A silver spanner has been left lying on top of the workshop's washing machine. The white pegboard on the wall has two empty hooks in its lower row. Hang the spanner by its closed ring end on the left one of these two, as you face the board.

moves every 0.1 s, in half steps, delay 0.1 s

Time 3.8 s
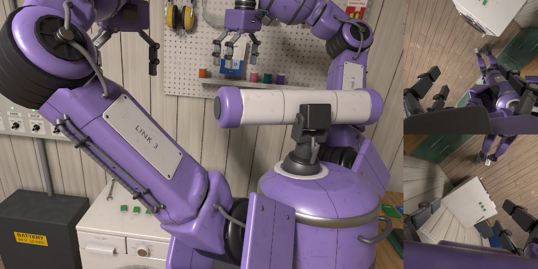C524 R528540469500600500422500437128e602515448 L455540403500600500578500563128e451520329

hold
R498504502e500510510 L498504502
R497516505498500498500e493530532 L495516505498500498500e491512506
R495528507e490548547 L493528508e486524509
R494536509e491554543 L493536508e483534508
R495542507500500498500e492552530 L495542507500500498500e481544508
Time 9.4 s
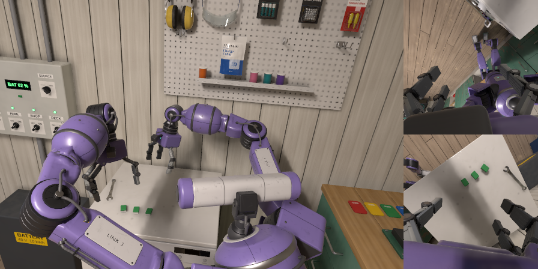C524 R457662508475596490450496586108e553610490 L437638425521594474578500563128e424601359

R446524518488562513460
R446520518486562513460
R446522518484562514460
R447522520483560516460
R446522518481560516500
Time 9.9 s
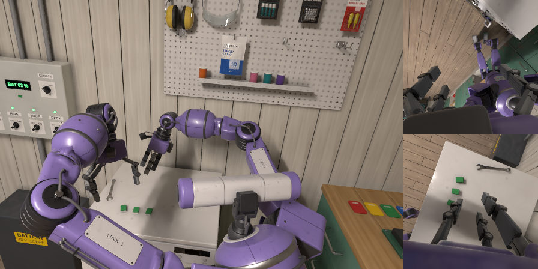C524 R444668512461592495501505600031e549611490 L437638425521594474578500563128e424601359

R446520518479560517500
R446520518477558517500
R446522518476558520500e476504495
R447524520476558520500
R446520518474556520500
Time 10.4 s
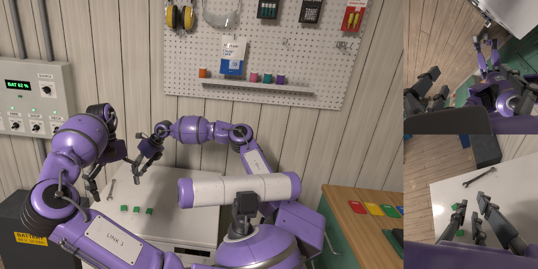C524 R429674517446584502551530581019e543614489 L437638425521594474578500563128e424601359

R446522518470554521500
R446522518468552523500
R446524518468552523500
R445526518466550524500
R441528519464548524500
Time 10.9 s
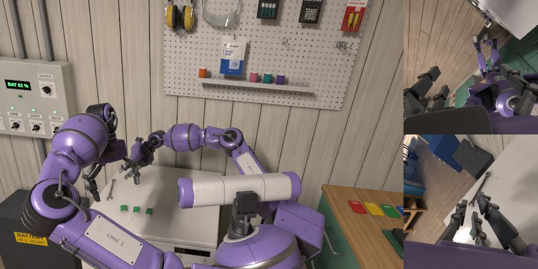C524 R414680522433574509572561535019e534618488 L437638425521594474578500563128e424601359

R435538522464546524500
R427544524468540521500
R435548520477528515500
R448544515486516511500
R469534509493508506500
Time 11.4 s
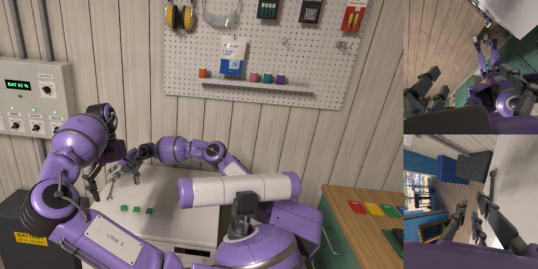C524 R395692528425564514563577489019e517636484 L437638425521594474578500563128e424601359

R485522505498504502500
R492508502
hold
R500500500
hold
hold
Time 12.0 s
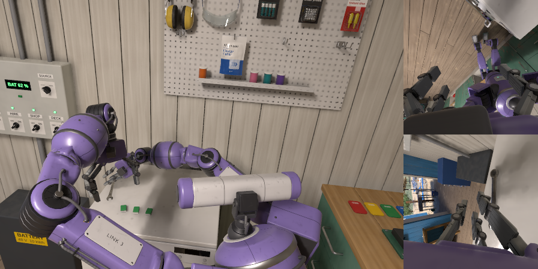C524 R393695528424563515562577488019e515640483 L437638425521594474578500563128e424601359

R496504501
R492508502500498500500
R484518503500496502500
R481526506501496504500
R481538506501494506500
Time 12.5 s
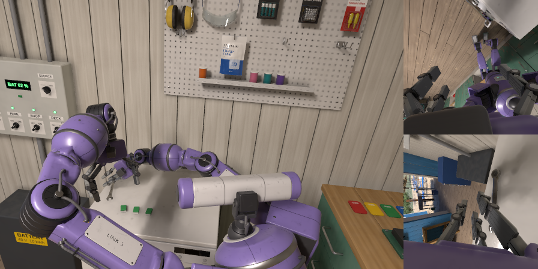C524 R390698529423563513562578489019e511647481 L437638425521594474578500563128e424601359

R485546505503494505500
R493546504503496503500
R496532501
R500520500
R500514500
